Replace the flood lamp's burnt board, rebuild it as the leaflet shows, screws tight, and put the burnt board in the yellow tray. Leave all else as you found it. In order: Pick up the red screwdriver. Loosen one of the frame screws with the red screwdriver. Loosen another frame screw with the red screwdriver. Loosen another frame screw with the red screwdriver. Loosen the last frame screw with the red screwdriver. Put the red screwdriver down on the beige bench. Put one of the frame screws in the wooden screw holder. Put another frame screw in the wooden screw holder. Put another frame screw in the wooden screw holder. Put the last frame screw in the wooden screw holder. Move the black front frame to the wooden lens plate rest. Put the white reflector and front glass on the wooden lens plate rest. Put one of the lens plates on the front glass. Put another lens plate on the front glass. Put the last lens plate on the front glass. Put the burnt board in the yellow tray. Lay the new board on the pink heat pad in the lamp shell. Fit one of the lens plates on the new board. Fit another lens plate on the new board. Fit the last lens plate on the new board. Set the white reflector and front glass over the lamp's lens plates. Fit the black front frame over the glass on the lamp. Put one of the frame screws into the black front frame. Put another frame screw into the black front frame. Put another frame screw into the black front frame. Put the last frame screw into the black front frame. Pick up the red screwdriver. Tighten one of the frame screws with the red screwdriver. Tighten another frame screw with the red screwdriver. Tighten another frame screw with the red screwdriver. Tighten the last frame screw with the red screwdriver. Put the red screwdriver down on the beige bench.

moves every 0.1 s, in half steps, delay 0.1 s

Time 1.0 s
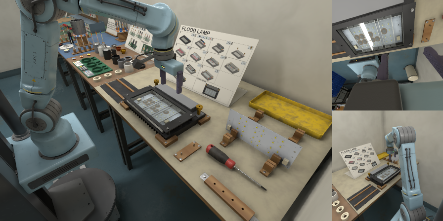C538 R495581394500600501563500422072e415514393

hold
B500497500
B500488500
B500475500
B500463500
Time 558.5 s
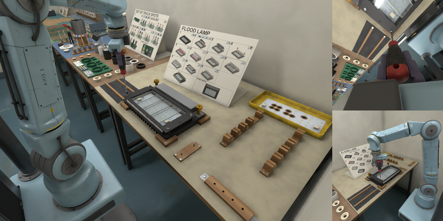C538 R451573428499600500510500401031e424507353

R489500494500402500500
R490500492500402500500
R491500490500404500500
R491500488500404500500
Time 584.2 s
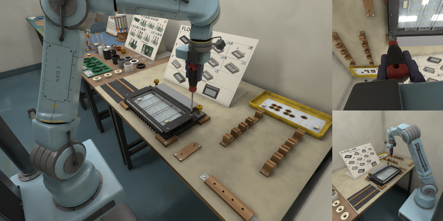C538 R523572384500600500418500557031e443515371

R505500515499388502500
R501500515499390502500
R497500514499390502500
R493498512499390502500
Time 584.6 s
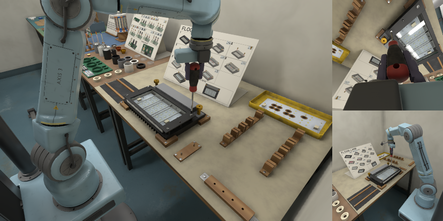C538 R523572387500600500403500476031e445514366

R491500512499390502500
R490500509500390500500
R487500506500394500500
R486500503499394502500
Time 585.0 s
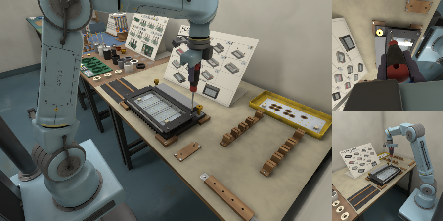C538 R522572389500600500453500412031e445513362

R487500501499394502500
R487500500500394500500
R486498497500396500500
R488500493499398502500
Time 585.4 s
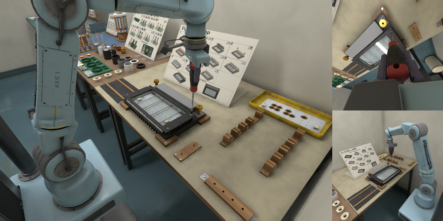C538 R518572390500600500532500405031e444512358

R491500490499400502500
R491498488502400501500e491496490
R493498489500400500500
R495500490500402500500
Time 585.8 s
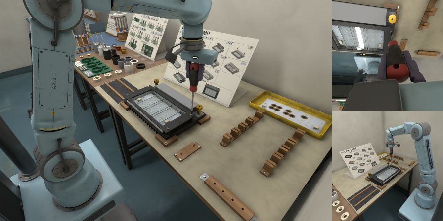C538 R516572388500600500589500455031e443511355

R499502487500402500500
R501506485500404500500
R502510488500406500500
R502508494500462500500
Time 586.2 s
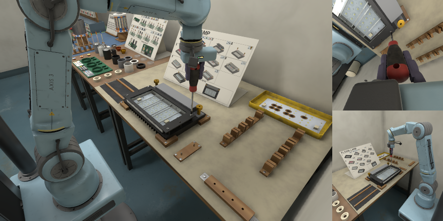C538 R516573385500600500596500527031e442510353

R499504504500542500500
R498504512500586500500
R499504515500598500500
R501504513500598500500
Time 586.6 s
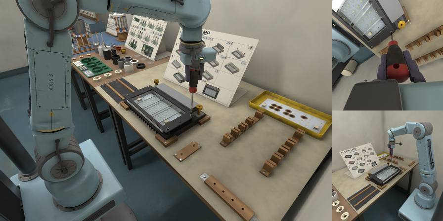C538 R516573386500600500599500515031e442510353

R506504513500600500500
R508504514500602500500
R509504512500604500500
R509504510501604498500
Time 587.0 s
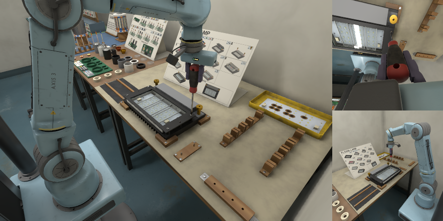C538 R516573388500600500583500444031e443511356

R512504507500604500500
R515504506500608500500
R514504503501608498500
R515504499501610498500
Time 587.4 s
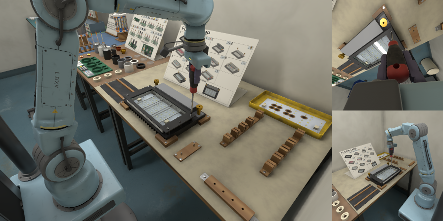C538 R519573390500600500520500402031e445512359

R514504497501608498500
R513504494500608500500e501506526
R512504491501612498500
R510504491501614498500
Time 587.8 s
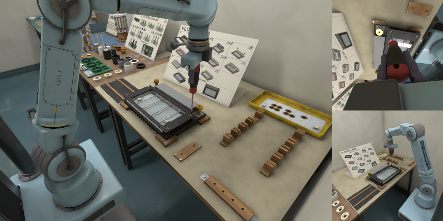C538 R522573389500600500442500418031e445513364

R507504488501614498500
R505504487500614500500
R501502485501612498500
R497502486499614497500
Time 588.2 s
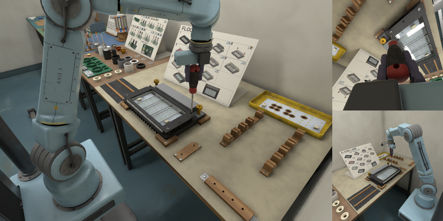C538 R523573386499600500401500489031e445515368

R494502487499612497500
R491502488500612500500
R489502490501612498500e483510534
R489502494498590499500e484510532
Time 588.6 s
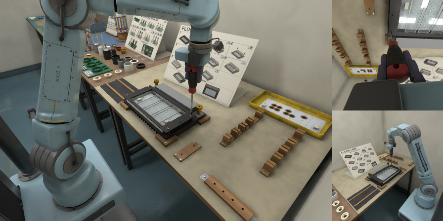C538 R522574383500600501426499568031e442515372

R494502500498546499500e491506518
R498502499
hold
hold
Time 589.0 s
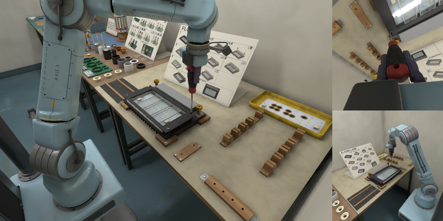C538 R521574382500600501461499592031e440517376

R505496504500452500500
R512490507499406502500
R512490509499392502500
R510494512500388500500
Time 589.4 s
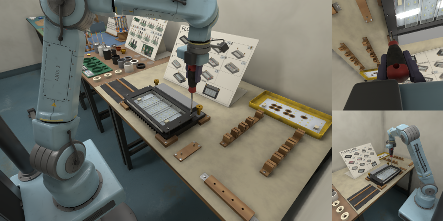C538 R522573383500600500432500573031e442516373

R505498515500390500500
R503500514499390502500
R501500515499390502500
R497500514499388502500
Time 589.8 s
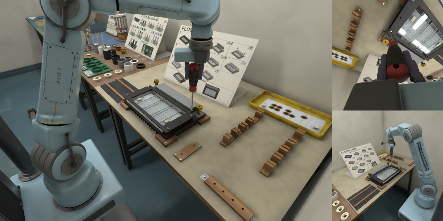C538 R523572386500600500400500497031e444515368

R493500512499390502500
R491500512499388502500
R490500509500390500500
R487500506502394501500
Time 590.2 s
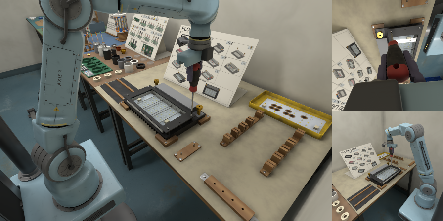C538 R522572389500600500437500422031e446514364

R486500503499394502500
R487500501499396502500
R487498500500394500500
R487498495500396500500
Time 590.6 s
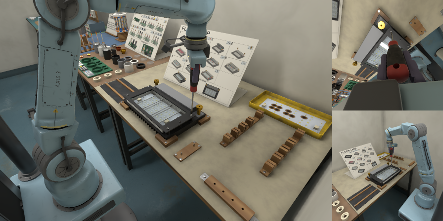C538 R519572390499600500512500401031e445512360

R488500493500400500500
R490500492500400500500
R491498490500400500500
R493500489500398500500
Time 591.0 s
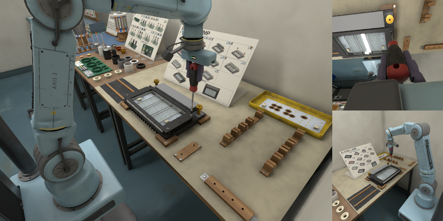C538 R517572389500600500578500438031e443511355

R497500486500402500500
R499500487500402500500
R500506487500404500500
R502512488499406502500
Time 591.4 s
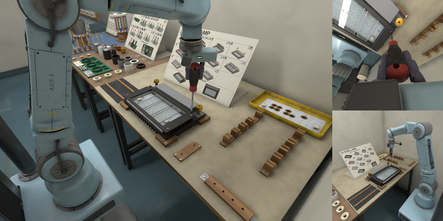C538 R516572386500600500600500509031e443510352

R502510494499462502500
R500504504500540500500
R498504512500586500500
R500504513500598500500e497502520
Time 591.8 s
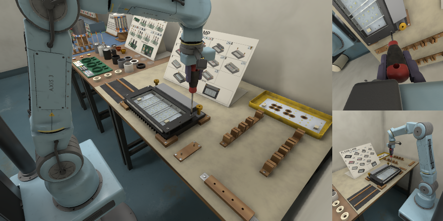C538 R516573385500600500594500533031e443510352

R501504513500602500500
R503504514498602499500
R506504513500602500500
R509504512500604500500
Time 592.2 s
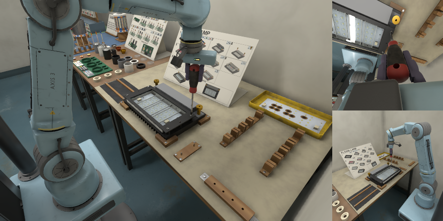C538 R516573388500600500592500461031e443511355

R511504510500604500500
R512504509500604500500
R513504505501606498500
R514504503501606498500
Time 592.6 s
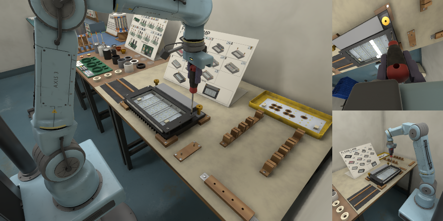C538 R518573390500600500538500408031e444512359

R515504499500608500500
R516504497500610500500
R513504494501610498500
R512504491501612498500
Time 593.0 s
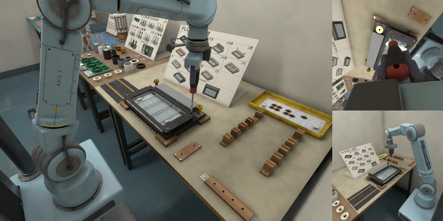C538 R521574389499600500460500408031e445513363

R509504488501614498500
R507504488501614498500
R503504486501614498500
R501502485500614500500e493506525
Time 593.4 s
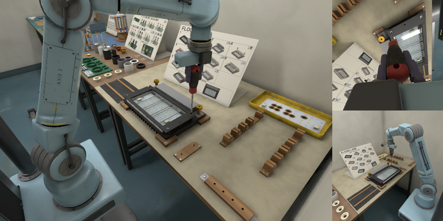C538 R523574387500600500405500469031e445514366

R499502487500614500500
R493502489498612499500
R491502490499614497500
R489502490501612498500
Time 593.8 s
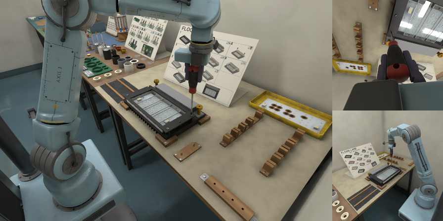C538 R523574384499600500414499551031e443515371

R490502492500592500500
R494502498498546499500
hold
hold
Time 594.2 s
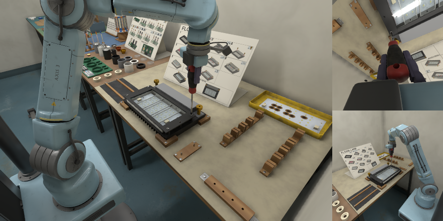C538 R521574382500600500460500592031e440516375

R501502498500500500500
R502498501500480500500
R507492505500436500500
R512488509499402502500
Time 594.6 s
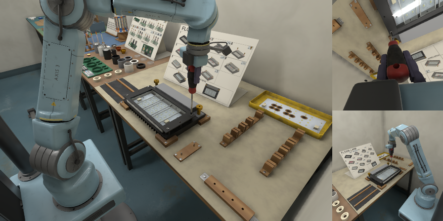C538 R521574383500600500455500589031e440516375

R511492510499388502500
R508498514500388500500
R504500512500390500500
R503500514499390502500
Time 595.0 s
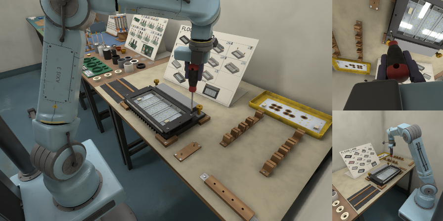C538 R523572385500600500404500530031e443515369

R501500515499390502500
R495500513499390502500
R491500512500392500500
R491500512500390500500
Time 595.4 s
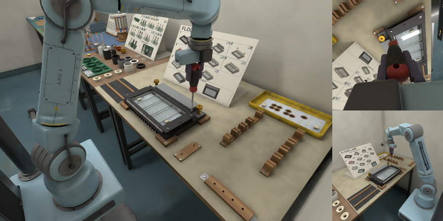C538 R523572388500600500414500449031e445514365

R488500509499392502500
R487500506499394502500
R486500503500392500500
R487500500500396500500
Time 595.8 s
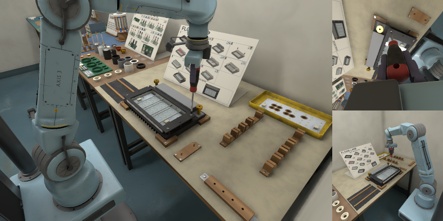C538 R520572390500600500480500402031e445513361

R486498497499396502500
R487498495499398502500
R488500493500398500500
R491500490500398500500
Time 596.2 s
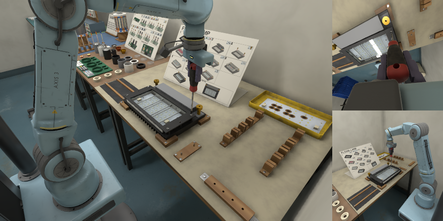C538 R517572389499600500556500417031e444511357

R493500489500400500500
R496500488500400500500
R496498488500402500500
R499502487500406500500
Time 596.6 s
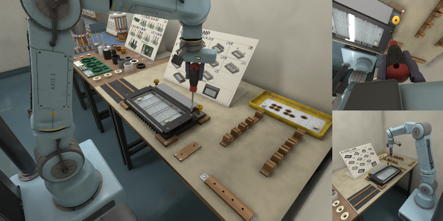C538 R516572387500600500598500481031e443510353

R501508485500404500500
R503512491501422503500
R502508501500494500500
R497504508500564500500e495502513
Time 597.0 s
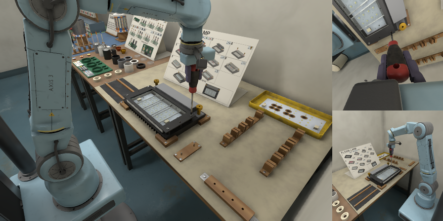C538 R516573384500600500589500546031e443510351

R498504512500592500500
R501504515500598500500
R503504514500600500500
R506504513500602500500
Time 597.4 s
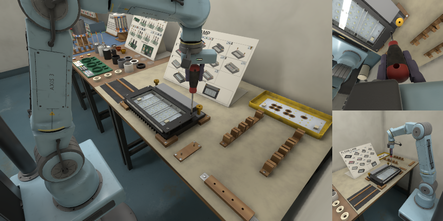C538 R516574387500600500599500490031e443511354

R508504514501604498500
R509504512501604498500
R512504509501604498500
R514504507500604500500
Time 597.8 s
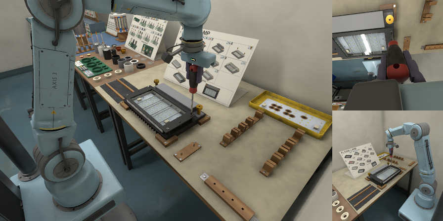C538 R517574389500600500565500424031e443511357

R515504506500608500500
R515504501501608498500
R514504497501608498500
R515504495501608498500
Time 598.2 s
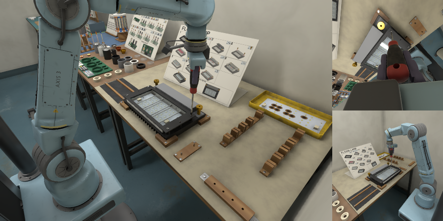C538 R520574390500600500491500400031e445513361

R514504492501610498500
R510504491501614498500e497506525
R509504488501614498500
R507504488499614497500
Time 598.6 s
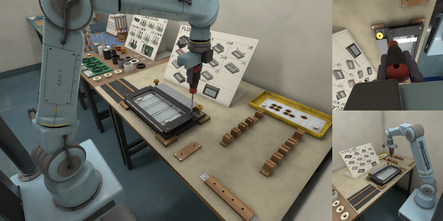C538 R522574388500600500421500438031e445514365

R503504486501614498500
R499502485501612498500
R497502486499614497500
R493502489498614499500
